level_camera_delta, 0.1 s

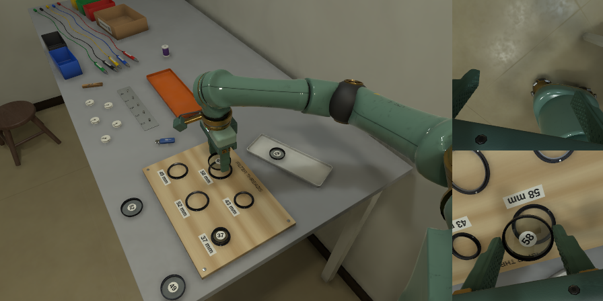R -27 588 546, 0 100 0, -43 0 90, 59. L -242 587 -153, 0 100 0, 39 0 92, 110. Camera 658, -1 72 70, 100 2 0

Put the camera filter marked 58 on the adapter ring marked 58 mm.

R503504507500470500496 L500500500
